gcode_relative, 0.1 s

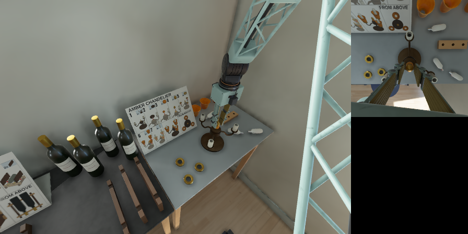R 677 165 190, 0 0 -100, 68 -73 0, 36. Base. Camera 59 233 780, 69 20 -69, 28 -96 0

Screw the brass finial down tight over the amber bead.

G91 G1 X0.0 Y0.0 Z0.0 A0.0 B0.0 C9.0 S35.8
